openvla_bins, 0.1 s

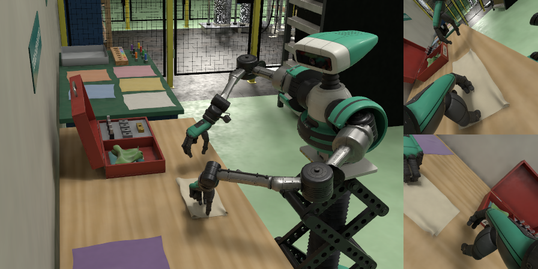R -21 73 1942, -3 91 41, -92 14 -37, 44, tips 15 18 124, 24 76 126, 6 76 125, -10 40 66, -21 39 59. L 13 256 1705, -3 91 42, 26 42 -87, 49, tips 15 -15 124, 24 -79 125, 6 -79 125, -10 -40 66, -21 -39 60. Base. Camera 951, 2 -91 -41

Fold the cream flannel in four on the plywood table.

128 128 128 128 128 128 117 128 128 128 128 128 128 128 128 128 128 128 128 128 128 128 128 129 129 128 128 128 131 128 128 128 128 128 128 128 128 128 128 128 128 128 128 128 128 128 128
